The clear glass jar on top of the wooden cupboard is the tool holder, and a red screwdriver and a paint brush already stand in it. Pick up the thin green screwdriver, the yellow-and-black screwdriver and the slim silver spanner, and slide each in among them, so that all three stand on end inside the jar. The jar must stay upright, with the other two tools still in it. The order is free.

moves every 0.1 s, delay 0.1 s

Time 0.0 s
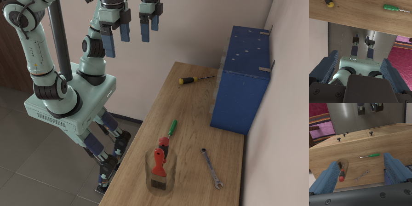C542 R471590414500600500532500595094e404563420 L495603462500600500468500405094e452568519

hold
R506504502500499500500 L499500507
R515510504500498500500 L498500517
R525520507499494500500 L497500531500497500500
R532529509498488501500 L496501544500493500500
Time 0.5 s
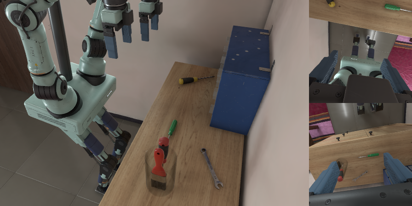C542 R474592414500600500531500595094e405564421 L495603465500600500467500405094e451568520

R534535509497482501500 L495501553500489500500
R531536508497478501497 L495501557500486500500
R527536507497477501500 L494501558500485500500
R524535507498477502493 L494501558500485500500
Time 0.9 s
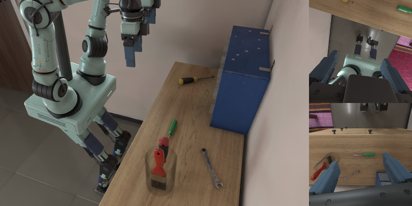C542 R484603417499600497512503599091e412564427 L493603482500600500479500402094e445567532

R523536506498477502500 L494501555500486500500
R522536506498476502494 L495501551500487501500
R521537505497476502500 L496501543501490501500
R520537505497476502493 L497501535501493500500
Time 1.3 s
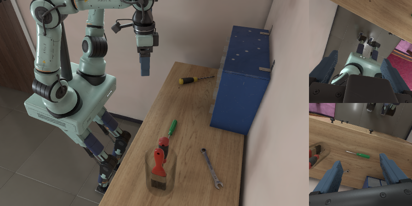C542 R492616420497600493482506598078e420566431 L491604501500600499496499400094e434569544

R520537505497477503500 L498500524
R519538505498477503494
R519538505498477503500e521509512 L499500505
R519538504498477503493
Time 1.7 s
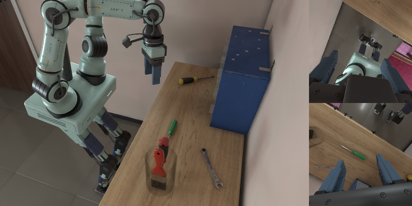C542 R498627421496599490460508591065e425568433 L491604507500600500499500400094e432570547

R519538504498477504500
R519538504498477504494 L500500500
R519538505498477504500
R519538505498476504497
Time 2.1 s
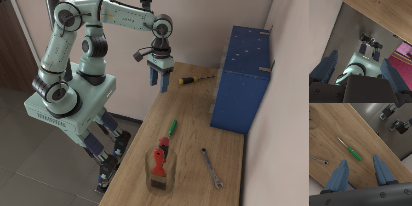C542 R505641423495599486435507575052e434573437 L490604507500600500499500400094e432570547

R519538505498476505500
R520537504498477505500
R521537504499477505500
R522537504499477505500
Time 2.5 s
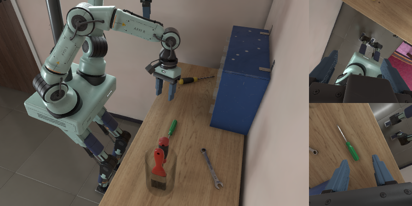C542 R510651424493598482419505558049e440577439 L490604507500600500499500400094e432570547

R522538505499479505500
R523539505499482504500
R523536505499487503500
R520531505500492501500e522524508
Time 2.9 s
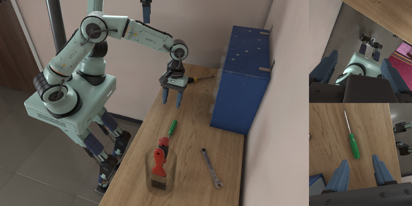C542 R518664426492598480407501538049e449584440 L490604507500600500499500400094e432570547

R515522503500496500500e515518507
R509512502500498500500e508510504
hold
hold
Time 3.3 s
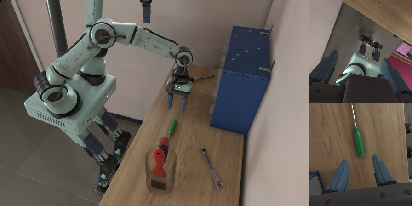C542 R522671427493597479405500533049e455591442 L490604507500600500499500400094e432570547

hold
hold
R499510500
R499522499
R499535499
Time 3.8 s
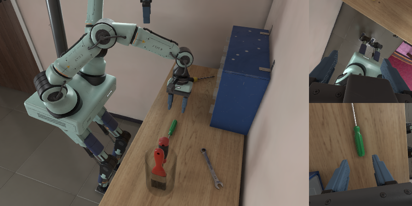C542 R523671427493597479405500532049e456591442 L490604507500600500499500400094e432570547

R499540499
R499537499
R499530498
R500522499
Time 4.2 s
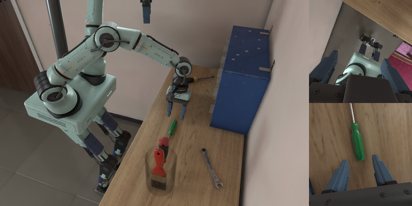C542 R522683426492597479405500533049e458595443 L490604507500600500499500400094e432570547

R500516500
hold
hold
R500502499
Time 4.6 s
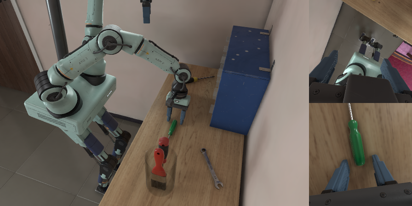C542 R522689426492597479405500533049e460598443 L490604507500600500499500400094e432570547

hold
hold
R500500500
R500500500500500500460
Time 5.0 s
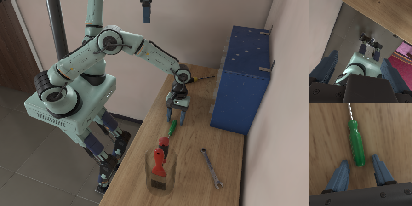C542 R522690426492597479405500533049e460598443 L490604507500600500499500400094e432570547

R500499500500500500460
R500499500500500500466
hold
R500496500
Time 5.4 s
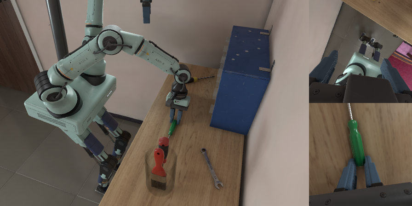C542 R522689426492597479405500533021e460598443 L490604507500600500499500400094e432570547

R500488500
R499476498
R498463495e488483498
R496452491501501497500e481475494
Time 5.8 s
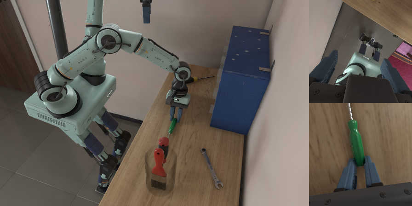C542 R522685426493597479405500533021e459596443 L490604507500600500499500400094e432570547

R495444488503503493500
R494443484505505489500
R494446483507507485500
R494453482508508482500
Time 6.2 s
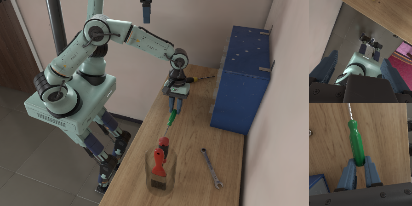C542 R521667422500598483407506536021e452587439 L490604507500600500499500400094e432570547

R494457482510509480500
R494460481510509480500
R494461480511509480500
R493461479512509481500
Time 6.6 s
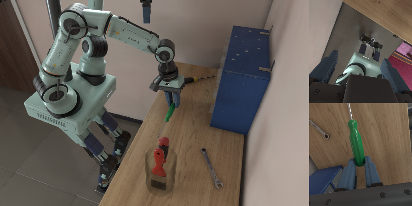C542 R519653416521598492414522546021e437575430 L490604507500600500499500400094e432570547

R493462479512509481500
R492462478513509481500
R491463477513508481500
R491463476514508481500
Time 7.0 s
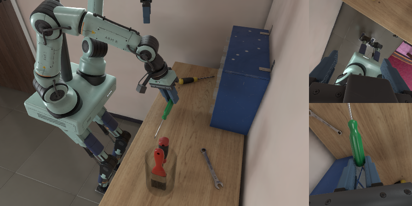C542 R517641409541591503425532558021e422569418 L490604507500600500499500400094e432570547

R491463475514508482500
R491463474515507482500
R490463473515507482500
R489464473516507482500
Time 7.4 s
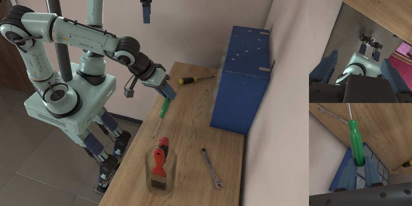C542 R514629400559580512438535570021e407568404 L490604507500600500499500400094e432570547

R489464472516506482500e459515464
R488465472517506483500e461518465
R488465472517505483500
R488466471517505483500
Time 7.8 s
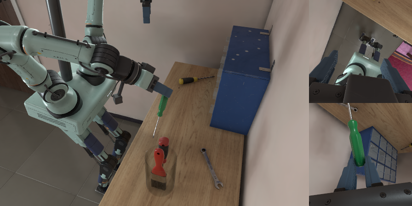C542 R510617391575563521450533580021e394572393 L490604507500600500499500400094e432570547

R488466470518504483500
R487466469518504483500
R486466468518503484500
R484467466517503485500
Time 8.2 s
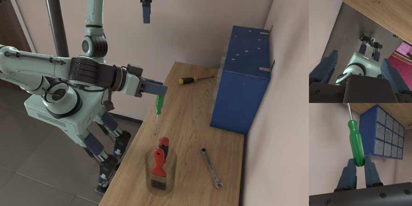C542 R506606382586543528460524588021e383580382 L490604507500600500499500400094e432570547

R483467465515502487500
R484471466511501490500
R486477470
R490485478503500497500
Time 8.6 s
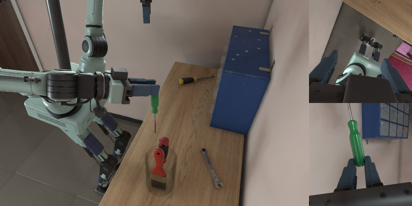C542 R501595370591526531464515592021e376589374 L490604507500600500499500400094e432570547

R494492488
R497496495
hold
hold
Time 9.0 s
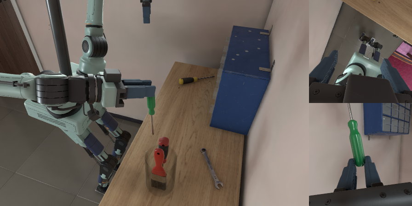C542 R499593366592524532465514592021e375591372 L490604507500600500499500400094e432570547

hold
R501507499
R502516498
R502528496
R501537495
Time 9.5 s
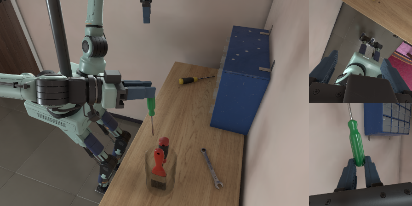C542 R499594366592524532465514593021e375592372 L490604507500600500499500400094e432570547

R501541494
R501543495
R501542495500500500500
R501540495
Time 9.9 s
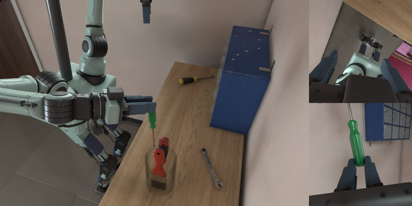C542 R500607364592524532465514592021e374598367 L490604507500600500499500400094e432570547

R501537495
R501535495
R501533495
R501532496
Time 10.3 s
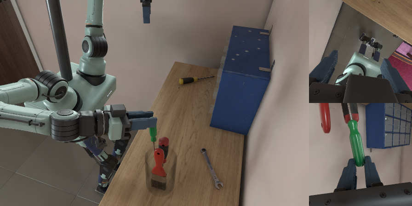C542 R500619363592523532464514592021e374606363 L490604507500600500499500400094e432570547

R501531496
R501531496
R501530496
R501529497
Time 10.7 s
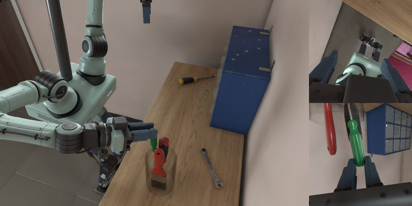C542 R500630361592523532465514593021e374612360 L490604507500600500499500400094e432570547

R501527496
R501525497
R501522497
R501519497
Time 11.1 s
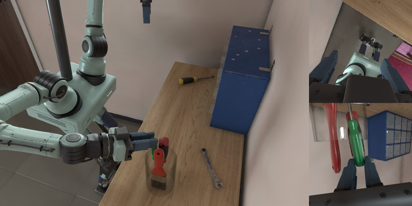C542 R501639360592523532464514592021e374618358 L490604507500600500499500400094e432570547

R500515498
R500511498
R500507499
hold
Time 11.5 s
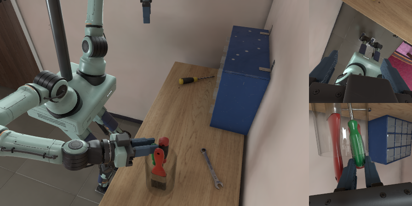C542 R501644359592524532465514593021e374622356 L490604507500600500499500400094e432570547

hold
hold
R500500500500500500510
R500500500500500500509
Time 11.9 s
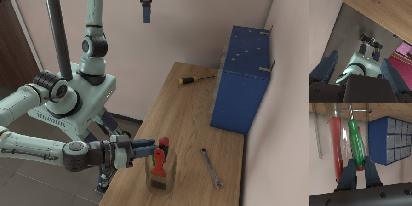C542 R501645359592524532465514592030e374622356 L490604507500600500499500400094e432570547

hold
hold
R500499500
R499493501
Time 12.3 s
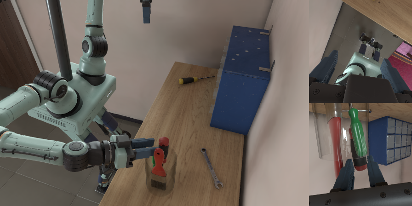C542 R501645359592524532465514592030e374622356 L490604507500600500499500400094e432570547

R497484502
R492470502
R486460501
R481459499
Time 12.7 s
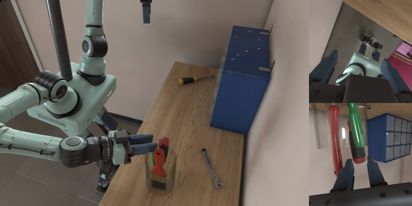C542 R499637359592524532465514592030e372617358 L490604507500600500499500400094e432570547

R479466498
R484478498
hold
hold
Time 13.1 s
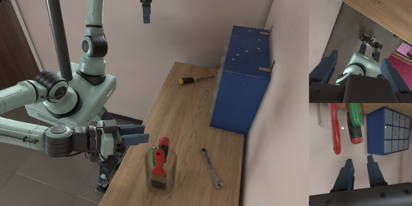C542 R494629359592524532465514593030e368613361 L490604507500600500499500400094e432570547

hold
hold
R507499510
R515499521500500501500
R525499534502502505500
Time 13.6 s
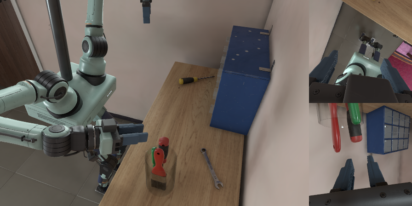C542 R494628360592524532465514593030e369611362 L490604507500600500499500400094e432570547

R530500539504505509500
R529500538506509514500
R525501533507512517500
R520502528507513518500
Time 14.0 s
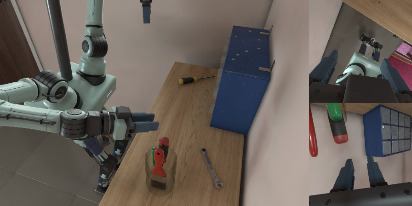C542 R503628372591532528469506595030e377597368 L490604507500600500499500400094e432570547

R519503524507514518500
R518504523507515517500
R519504522506517517504
R519505522506518516500
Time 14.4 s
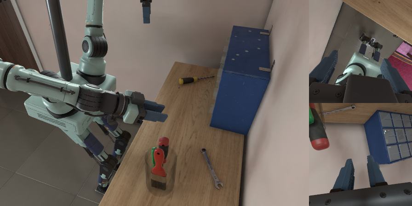C542 R508628379587546518482495598030e386582379 L490604507500600500499500400094e432570547

R520507522506518516504
R520511520506518514500
R520512518505518513500
R520512516505519512500
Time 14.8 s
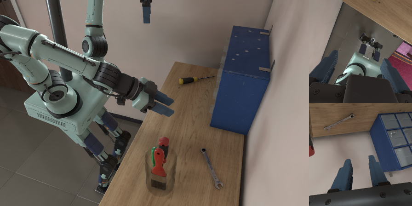C542 R515630387578562503507487599035e401570399 L490604507500600500499500400094e432570547

R520512515504520512504
R521514513503522511500
R522516511502523510500
R522518507501523509500
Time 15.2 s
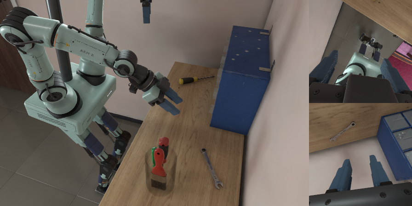C542 R522635392568572490530486594039e413569406 L490604507500600500499500400094e432570547

R521520505501523508504
R520521503500524507500
R520522502499524506500
R519523500498524505500
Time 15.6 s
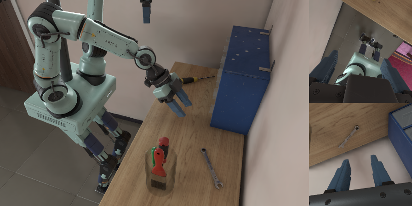C542 R529642394556578474554489583043e428571419 L490604507500600500499500400094e432570547

R519524498497524504504
R518525497497524503500
R517525495496524503500
R516525495495524502500
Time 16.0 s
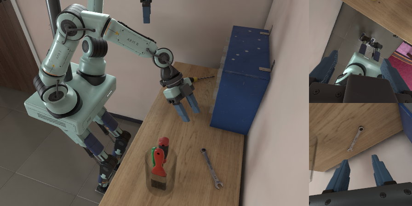C542 R535649393543580458575494566047e442578431 L490604507500600500499500400094e432570547

R516525494494523501500
R516526493493523500500
R516526492492523499500
R517528492492521499500
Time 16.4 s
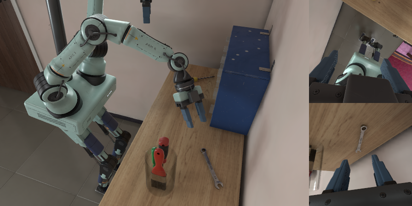C542 R539656391530578445589499546047e452587438 L490604507500600500499500400094e432570547

R517529492492519498500
R517529492494514498500
R516527493496509499500
R512520494498505499500
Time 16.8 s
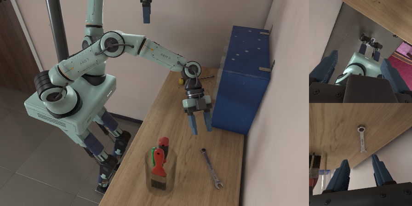C542 R545666389518572433597500526047e464603443 L490604507500600500499500400094e432570547

hold
hold
hold
hold
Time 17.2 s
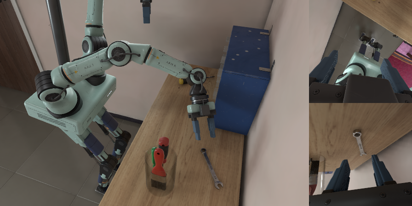C542 R548671387515571431598500521047e468611442 L490604507500600500499500400094e432570547

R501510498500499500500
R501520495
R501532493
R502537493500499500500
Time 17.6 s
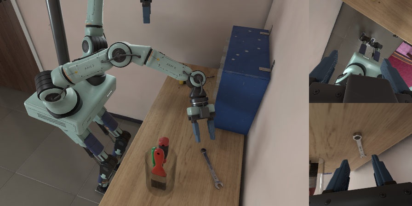C542 R548674386516571431598500522047e468612442 L490604507500600500499500400094e432570547

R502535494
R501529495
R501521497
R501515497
